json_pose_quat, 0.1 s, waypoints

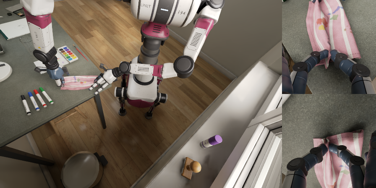R 369 -517 24, 0 0 -100, -96 -26 0, 0, tips 0 -10 145, 23 84 143, 0 6 148, -23 77 145. L 315 -330 20, 12 -81 -58, -99 -5 -14, 0, tips 0 10 146, 23 -89 140, 0 -6 147, -23 -88 141. Camera 838 -104 718, -56 9 -83, -7 99 15
{"right": {"position": [0.369, -0.517, 0.024], "rotation": [0.001, 0.795, -0.607, 0.002], "gripper": 0.000, "thumb": [0.000, -0.010, 0.145], "index": [0.023, 0.084, 0.143], "middle": [0.000, 0.006, 0.148], "ring": [-0.023, 0.077, 0.145]}, "left": {"position": [0.315, -0.330, 0.020], "rotation": [0.270, 0.621, -0.635, 0.372], "gripper": 0.000, "thumb": [0.000, 0.010, 0.146], "index": [0.023, -0.089, 0.140], "middle": [0.000, -0.006, 0.147], "ring": [-0.023, -0.088, 0.141]}}

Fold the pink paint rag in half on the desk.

{"right": {"position": [0.356, -0.521, 0.052], "rotation": [0.001, 0.796, -0.605, 0.002], "thumb": [0.000, 0.014, 0.132], "index": [0.023, 0.088, 0.140], "middle": [0.000, -0.031, 0.123]}, "left": {"position": [0.304, -0.333, 0.048], "gripper": 0.001, "thumb": [0.000, -0.016, 0.132], "index": [0.023, -0.090, 0.139], "middle": [0.000, 0.029, 0.124], "ring": [-0.023, -0.089, 0.140]}}
